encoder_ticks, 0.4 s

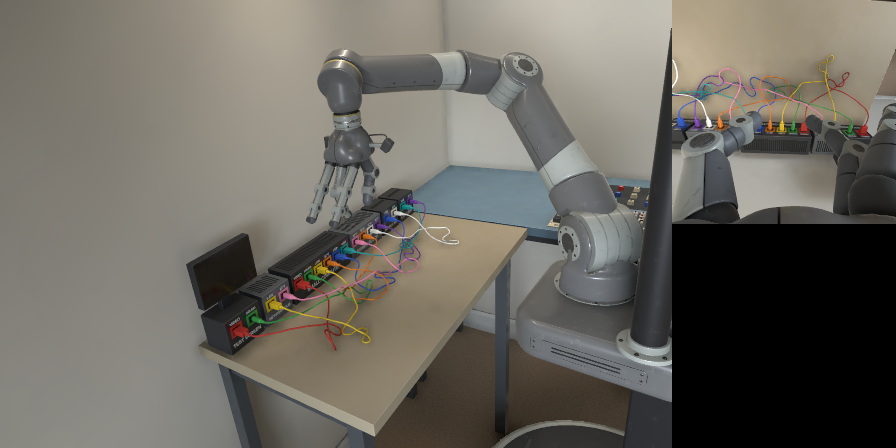R joints 42 48 102 93 -87 119 -75, 517 160 255, 0 0 -100, -6 100 0, 59, tips 0 -42 176, 30 125 157, 0 40 178, -30 124 157. Torso joints 606. Base. Camera -143 940 653, 63 -67 -40, -76 -64 -13
2524,2590,3212,3112,1059,3405,1196,59,0,-42,176,30,125,157,0,40,178,-30,124,157,606,0,0,2048

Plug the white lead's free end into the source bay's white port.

done
